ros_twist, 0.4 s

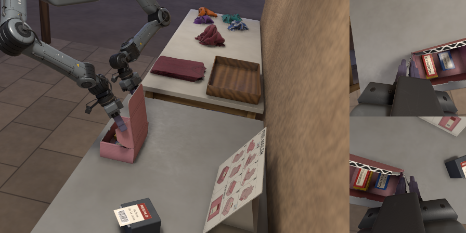R 467 -92 191, 48 25 -84, 76 -60 26, 13. L 345 142 190, 48 25 -84, 6 -97 -25, 12. Base. Camera 1333 -995 1013, -48 71 -51, 78 62 12

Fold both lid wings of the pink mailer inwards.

right_twist: {linear: {x: -0.060, y: 0.027, z: -0.015}, angular: {x: 0.56, y: 0.29, z: -0.96}}
right_gripper: {position: 0.007}
left_twist: {linear: {x: -0.011, y: -0.067, z: -0.016}, angular: {x: -0.55, y: -0.31, z: 0.96}}
left_gripper: {position: 0.006}
cmd_vel: {linear: {x: 0.000, y: 0.000}, angular: {z: 0.000}}
